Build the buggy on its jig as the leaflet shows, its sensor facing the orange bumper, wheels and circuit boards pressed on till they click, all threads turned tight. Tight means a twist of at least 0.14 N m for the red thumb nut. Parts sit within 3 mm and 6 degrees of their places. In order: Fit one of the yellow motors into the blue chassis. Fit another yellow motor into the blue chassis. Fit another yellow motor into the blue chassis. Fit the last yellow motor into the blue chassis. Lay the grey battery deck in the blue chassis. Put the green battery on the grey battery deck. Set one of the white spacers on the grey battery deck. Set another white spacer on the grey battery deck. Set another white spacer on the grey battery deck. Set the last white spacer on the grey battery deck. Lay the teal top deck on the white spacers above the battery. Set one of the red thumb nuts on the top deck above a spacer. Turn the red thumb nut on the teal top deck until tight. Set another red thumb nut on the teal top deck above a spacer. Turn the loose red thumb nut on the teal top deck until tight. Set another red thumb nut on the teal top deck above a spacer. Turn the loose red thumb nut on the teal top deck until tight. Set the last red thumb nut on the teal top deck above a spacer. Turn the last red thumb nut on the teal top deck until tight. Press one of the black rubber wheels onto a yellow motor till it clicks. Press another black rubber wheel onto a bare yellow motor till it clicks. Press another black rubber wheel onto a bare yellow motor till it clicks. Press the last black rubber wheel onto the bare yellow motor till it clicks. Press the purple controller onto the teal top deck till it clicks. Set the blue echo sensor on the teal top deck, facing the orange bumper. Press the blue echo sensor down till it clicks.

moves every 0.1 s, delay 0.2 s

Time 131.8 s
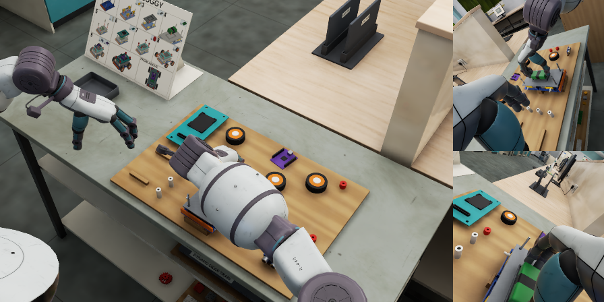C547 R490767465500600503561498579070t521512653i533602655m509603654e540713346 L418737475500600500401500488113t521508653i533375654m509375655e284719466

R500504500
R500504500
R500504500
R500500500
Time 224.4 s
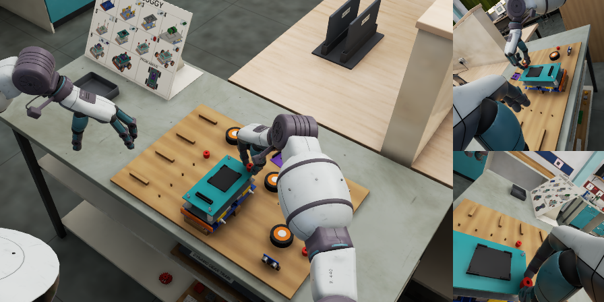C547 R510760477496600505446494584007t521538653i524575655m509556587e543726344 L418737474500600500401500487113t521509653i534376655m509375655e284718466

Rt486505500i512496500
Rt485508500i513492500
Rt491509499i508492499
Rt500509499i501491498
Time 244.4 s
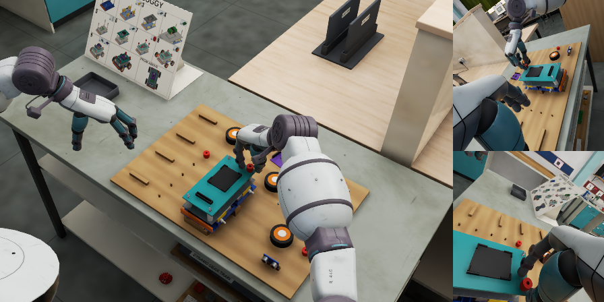C547 R510760477496600505447494584001t506542653i539571655m509556587e543726344 L418737474500600500401500487113t521509653i534376655m509375655e284718466

Rt509506499i495494498
Rt510505499
Ri495494497
Rt511505498i495494497
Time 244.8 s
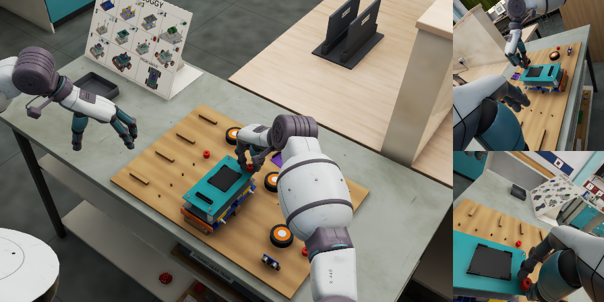C547 R510760477496600505447494584000t508546653i536567655m509556587e543726344 L418737474500600500401500487113t521509653i534376655m509375655e284718466

Rt513506498i495494497
Rt514507498i495494497
Rt514508498i495493497
Rt513509497i496492497
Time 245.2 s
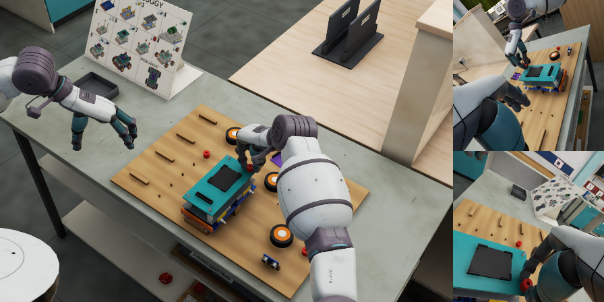C547 R510760477496600505446494584000t511542653i530570655m509556587e543726344 L418737474500600500401500487113t521509653i534376655m509375655e284718466

hold
Rt507508498i500493498
Rt505501499i500500499
Rt504496500i499506500
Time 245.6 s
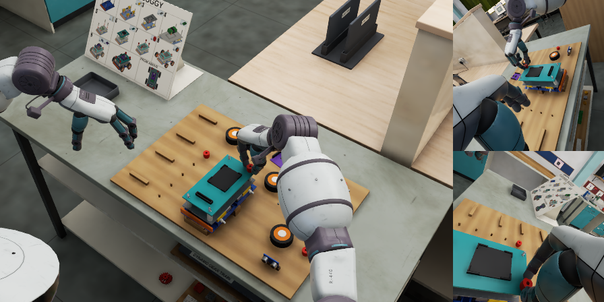C547 R510760477496600505446494584005t518539653i524573655m509556587e543726344 L418737474500600500401500487113t521509653i534376655m509375655e284718466

hold
Rt501497500
hold
Rt499499500i501500500
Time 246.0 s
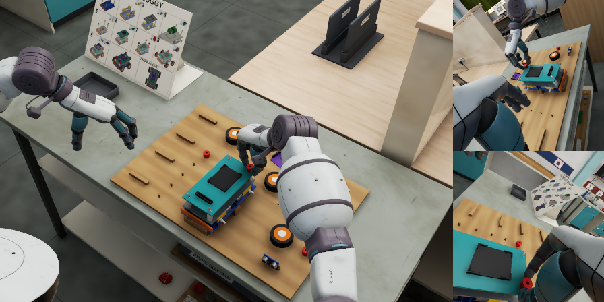C547 R510760477496600505447494584011t522536653i524578655m509556587e543726344 L418737474500600500401500487113t521509653i534376655m509375655e284718466

Rt500501500i500500499
Ri500501500m500500502
Rt500501500i499502500m500499505
hold
Rt499499500i499502500m500499503 L501500500
L505501500499499500500
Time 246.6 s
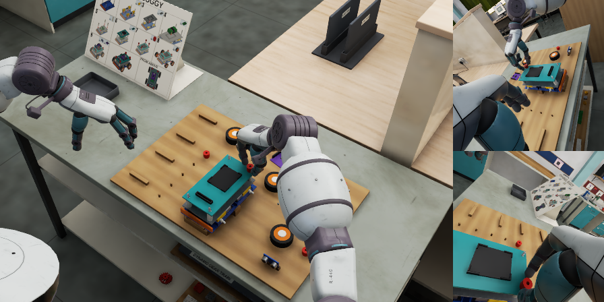C547 R510760477496600505447494584011t522536653i524579655m509555591e543726344 L418737474500600500401500487113t521509653i534376655m509375655e284718466

L510503499498498499500t500497500i500502500m500502500
L518506498496497499500t500493500i500505500m500506500
L525508497495496498500t500491500i500508500m500509500
L531509497494494498500t500490500i500509500m500511500
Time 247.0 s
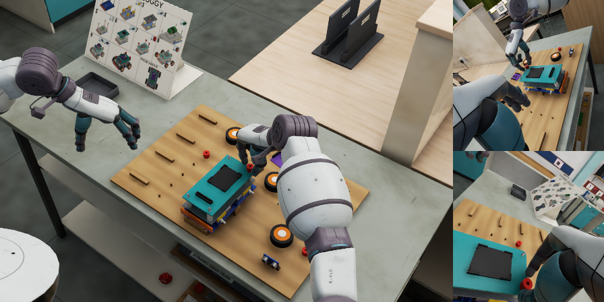C547 R510760477496600505447494584012t521535653i523581655m509555592e543726344 L421737474501600498401500485110t521507653i534377655m509376655e286718467

L533510496494494497500t500490500i500510500m500511500
L534511496494494497500t500489500i500510500m500511500e522498512
L534511496493494497500t500489500i500510500m500511500e522497511
L534510496493493497500t500489500i500509500m500511500e523498510
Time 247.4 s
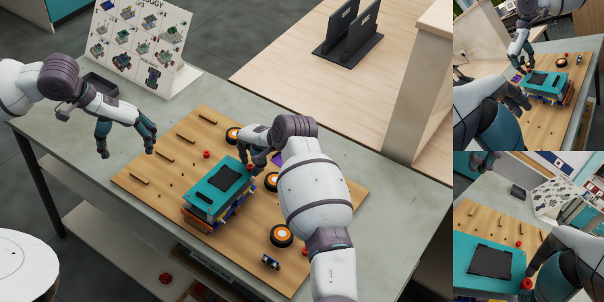C547 R510760477496600505447494584012t521535653i523581655m509555592e543726344 L434741472504599489403501477085t521495653i534389655m509390655e294718471

L534511497494493497500t500490500i500510500m500511500e524502510
L534510496494493497500t500491500i500510500m501511500e522500509
L534510496494494496500t500491500i500511500m501511500
L533510496494494496500t500491500i500511500m500511500
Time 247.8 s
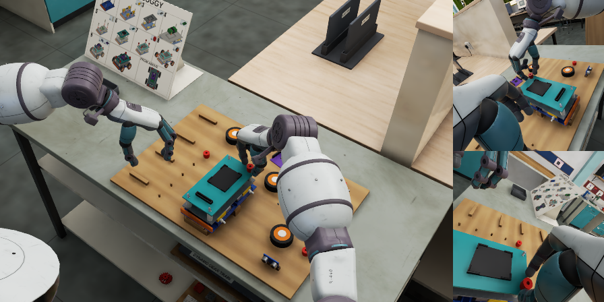C547 R510760477496600504447494584012t521535653i523581655m509555592e543726344 L448746470508598480405501468059t521482653i534401655m509404655e305717476

L533512497493493497500t500491500i500507500m500505500
L534511496493493497500t500496500i500507500m500504500
L534511496494494497500t500497500m500502500e526503507
L534511495494494497500t500500499e526500506
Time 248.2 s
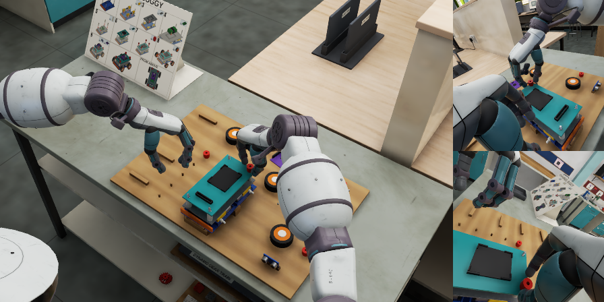C547 R510760477496600505447494584012t521535653i523581655m509555592e543726344 L463750468514595471409501459037t521471653i534413655m509414655e315718480

L533510497494493497500t500494499i500504499m500504499
L531509497494494497500t500498500i500500499m500501500
L526509497495495497500t500498500i500501499m500502499
L519507497496496498500i500498500m500498500
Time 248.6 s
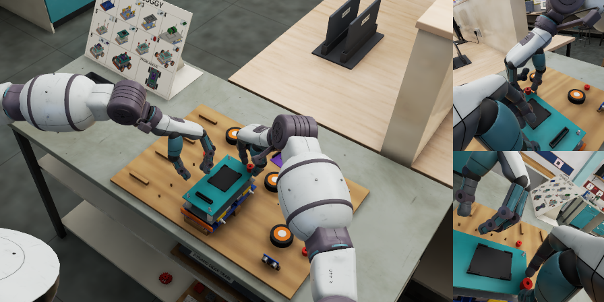C547 R510760477496600505447494584012t521535653i523581655m509555592e543726344 L477754466520591464413500451029t521468653i534418655m509418654e327719482

L512507498498497498500
L506510499
L502513500
L500512500
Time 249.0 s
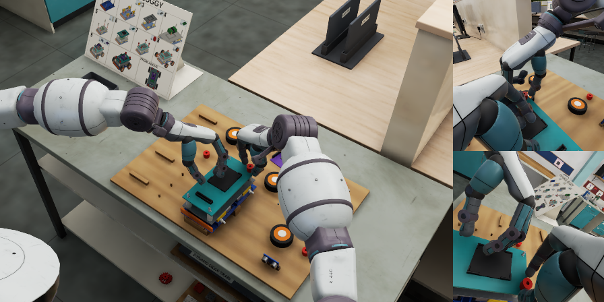C547 R510760477496600505447494584012t521535653i523581655m509555592e543726344 L485757465525589461415500447030t521467653i534417654m509417654e334721484

L499509500
L499509500
Lm499499502e500500500
hold
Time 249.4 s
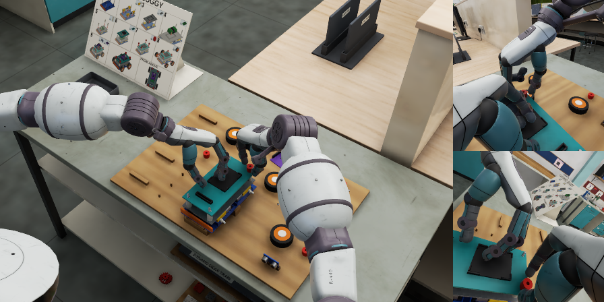C547 R510760477496600505447494584012t521535653i523581655m509555592e543726344 L485760465526589462415502447030t521467653i534417654m510417653e334723484

hold
Lm499499503
Lm499498503
R500501502
L499509500498500502500
R501502502
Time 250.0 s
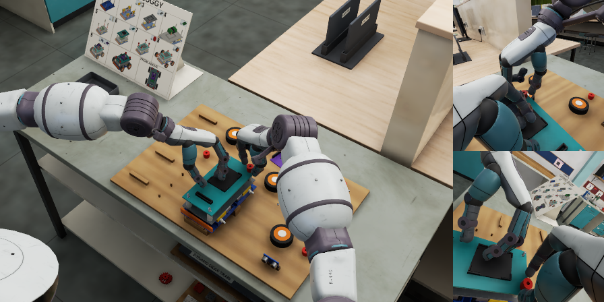C547 R510760477496600505447494584012t521535653i523581655m509555592e543726344 L485759465526589462415502447029t521467653i534417654m510418654e333723484

Lm498497503
L500509500
hold
L499511500
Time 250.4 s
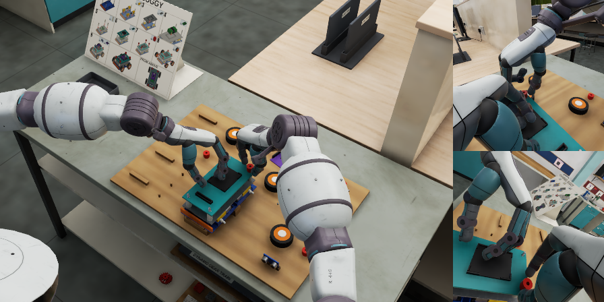C547 R510760477496600505447494584012t521535653i523581655m509555592e543726344 L485759465526588462415502447029t521467653i534417654m509418654e333723484

L499512500
hold
Lm499496502
L500513500
hold
Lm500495503
L499512501
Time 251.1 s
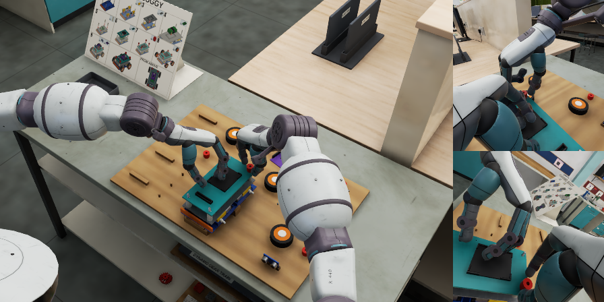C547 R510760477496600505447494584012t521535653i523581655m509555592e543726344 L485759465527588462415502447029t521467653i534417654m509418654e333723484

Lm500495504
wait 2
R501501501501496500500 L500513500m499494504
R501501501501491500500i500498500
R502502501501492500500t500504500i501495500
R501502502i501495500
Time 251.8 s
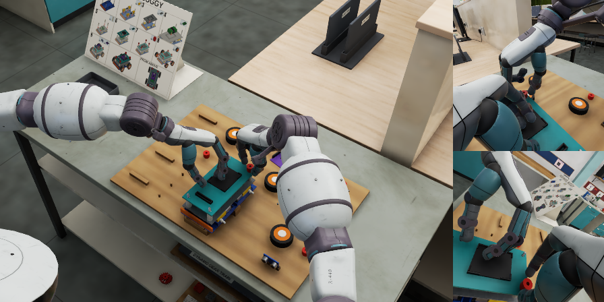C547 R510760477496600505445493583012t521535653i523581655m509555592e543727344 L485759465527588462415503447029t521467653i534417654m509418654e333723484

Ri501494500 Lm498493504
Rt500503500i500495500
Rt500499500i500495500
Rt501510498i501490497m500500499
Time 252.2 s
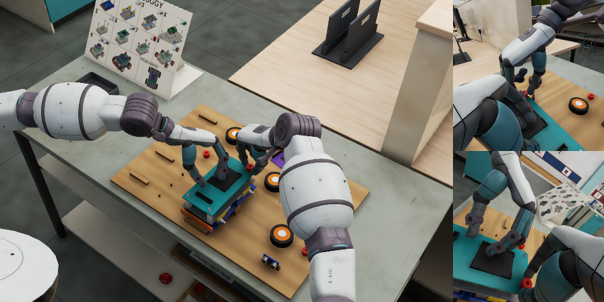C547 R510760477496600506439493579007t521538653i524576655m509555592e543728345 L485759465527589462415503447029t521467653i534417654m509418654e333723484

Rt502524492i504477490m500499496 Lm499492504
Rt505537485i507466482
Ri507466483m500500496
Rt505536485i507465483m500500496
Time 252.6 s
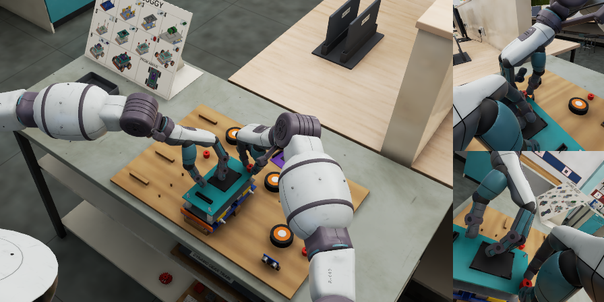C547 R510760477496600506439493579003t521540653i524572655m509554590e543728346 L485759465527588462415503447029t521467653i534417654m509418654e333723484

Rm500500496
Rm500500496 Lm499491504
hold
Rm500500496
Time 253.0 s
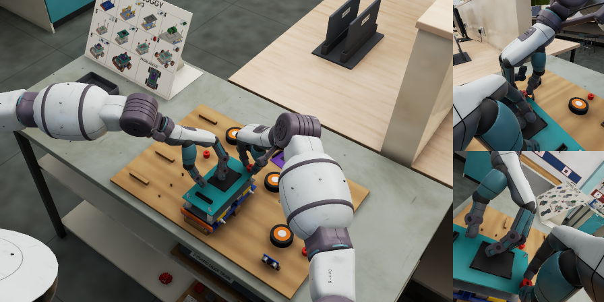C547 R510760477496600506439493579002t521540653i524572655m509554585e543728345 L485759465527589462415503447029t521467653i534417654m509417654e333723484

hold
R501501501500505501500m500500496
R501501501500512501500 Lm499491504
R501501501500516500500m500501498e504489488
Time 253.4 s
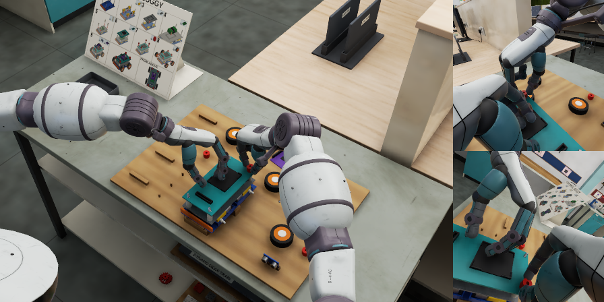C547 R510760477496600506440493579003t521540653i524572654m509554581e543728345 L485759465527589462415503447030t521467653i534417654m509417654e333723484

R501501501500517500500
R501501501500517500500 Lm499490504
R502501501500517500500
R502501502500516500500
